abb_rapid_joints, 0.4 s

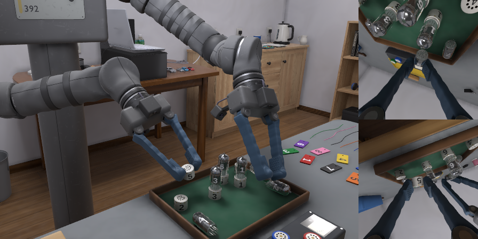R joints 37 -2 -63 84 13 -75 86, 617 169 64, 78 30 -56, -21 95 22, 24. L joints 39 41 -40 89 60 -67 57, 707 294 71, 65 -16 -74, -5 97 -25, 20. Camera 1081 -72 346, -85 41 -34, 43 90 1
T_ROB_R: MoveAbsJ [37.3,-2.3,-62.8,84.2,12.5,-74.5,86.1], vmax, fine, tool0;
T_ROB_R: g_MoveTo 23.5;
T_ROB_L: MoveAbsJ [38.9,41.3,-39.8,88.8,60.5,-67.4,57.4], vmax, fine, tool0;
T_ROB_L: g_MoveTo 19.7;

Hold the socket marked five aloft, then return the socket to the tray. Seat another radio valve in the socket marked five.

T_ROB_R: MoveAbsJ [40.1,5.3,-57.7,89.6,33.9,-61.5,77.4], vmax, fine, tool0;
T_ROB_R: g_MoveTo 0.0;
T_ROB_L: MoveAbsJ [42.0,41.5,-35.6,83.0,86.0,-66.7,49.8], vmax, fine, tool0;
T_ROB_L: g_MoveTo 0.2;
